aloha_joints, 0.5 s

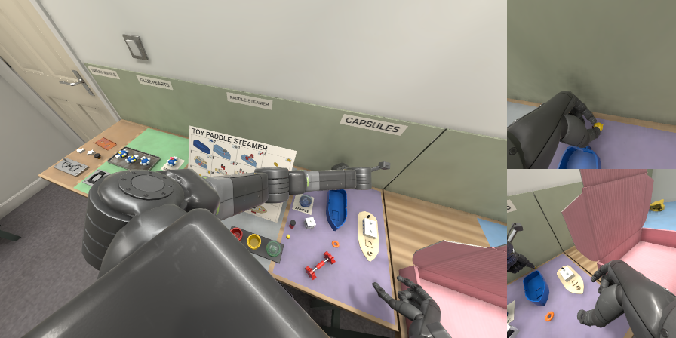R joints -24 33 -15 132 -3 -43 93, 352 -172 108, 42 63 -65, 83 -55 0, 40, tips 15 9 125, 15 84 125, 6 43 75, -10 40 66, -21 39 60. L joints 53 1 -58 46 1 -70 112, 655 87 48, 31 -19 -93, -53 -85 0, 0, tips 15 -35 125, 16 -56 125, 6 -44 73, -9 -40 64, -22 -39 58. Torso joints 384. Base. Head 45 50. Camera 46 52 672, 46 45 -77, 70 -71 0
[0.921, 0.018, -1.005, 0.799, 0.026, -1.227, 1.955, 0.00, 0.015, -0.035, 0.125, 0.016, -0.056, 0.125, 0.006, -0.044, 0.073, -0.009, -0.040, 0.064, -0.022, -0.039, 0.058, -0.415, 0.576, -0.258, 2.303, -0.054, -0.752, 1.620, 0.42, 0.015, 0.009, 0.125, 0.015, 0.084, 0.125, 0.006, 0.043, 0.075, -0.010, 0.040, 0.066, -0.021, 0.039, 0.060, 0.384, 0.000, 0.000, 0.000, 0.777, 0.874]

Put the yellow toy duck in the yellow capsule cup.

[0.798, 0.259, -1.042, 1.482, 0.091, -1.503, 1.864, 0.00, 0.015, -0.037, 0.124, 0.016, -0.054, 0.125, 0.006, -0.044, 0.073, -0.009, -0.040, 0.064, -0.021, -0.039, 0.058, -0.415, 0.577, -0.257, 2.306, -0.053, -0.755, 1.620, 0.42, 0.015, 0.009, 0.125, 0.015, 0.084, 0.125, 0.006, 0.043, 0.075, -0.010, 0.040, 0.066, -0.021, 0.039, 0.060, 0.383, 0.000, 0.000, 0.000, 0.776, 0.874]
